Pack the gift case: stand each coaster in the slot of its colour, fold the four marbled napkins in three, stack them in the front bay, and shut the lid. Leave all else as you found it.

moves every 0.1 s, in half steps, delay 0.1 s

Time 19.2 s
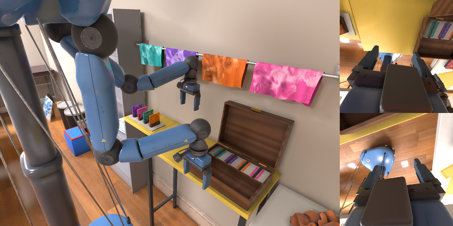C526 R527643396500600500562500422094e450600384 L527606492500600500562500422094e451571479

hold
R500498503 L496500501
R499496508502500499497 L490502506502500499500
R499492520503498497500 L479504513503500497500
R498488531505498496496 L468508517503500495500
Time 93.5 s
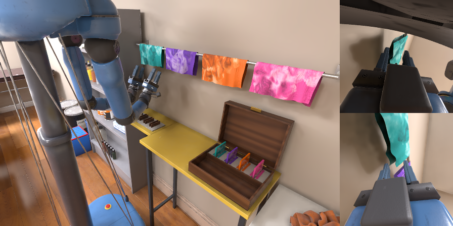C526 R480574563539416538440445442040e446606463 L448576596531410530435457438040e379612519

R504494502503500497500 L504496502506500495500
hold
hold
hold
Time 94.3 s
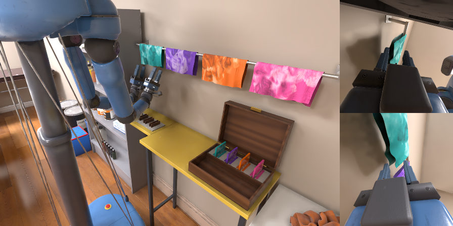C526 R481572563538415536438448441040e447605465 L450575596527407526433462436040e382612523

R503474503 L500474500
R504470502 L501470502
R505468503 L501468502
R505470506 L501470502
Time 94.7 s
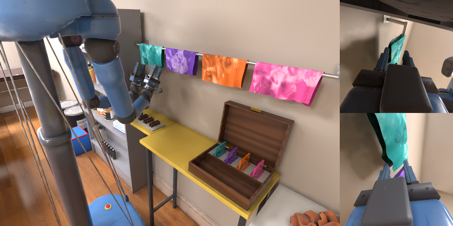C526 R482566564538415536438448441040e447605464 L450569597527407526433462436040e381612522

R505474506 L501474502
R504478505 L501478502
R504484502 L501486502
R503490503 L500492500
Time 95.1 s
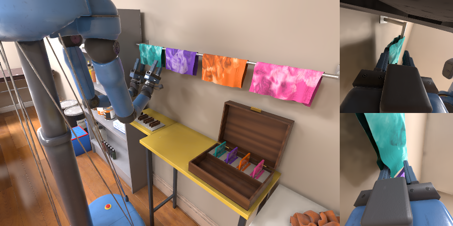C526 R483561565538415536438448441040e447605465 L450563597527407526433462436040e381612522

hold
L500498500
hold
hold
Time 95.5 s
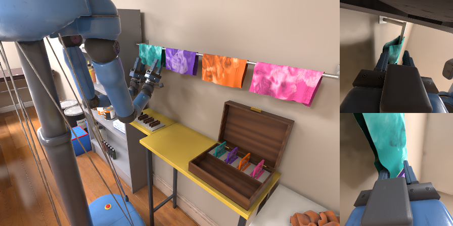C526 R483559565538415536438448441040e448605465 L450562597527407526433462436040e381612522

hold
hold
R499500498500500500460 L499500498500500500460
hold
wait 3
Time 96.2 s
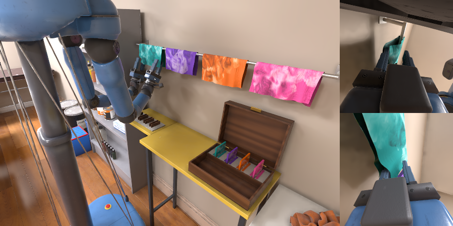C526 R483560565538415536438448441027e448605465 L450562597527407526433462436039e381612522

hold
hold
hold
hold
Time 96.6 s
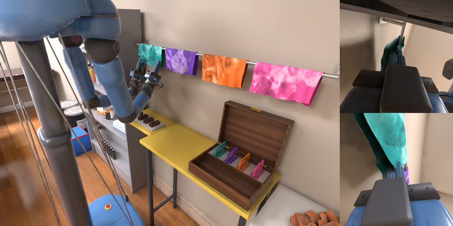C526 R483560565538415536438448441006e448605465 L450562597527407526433462436005e381612522

hold
hold
hold
hold
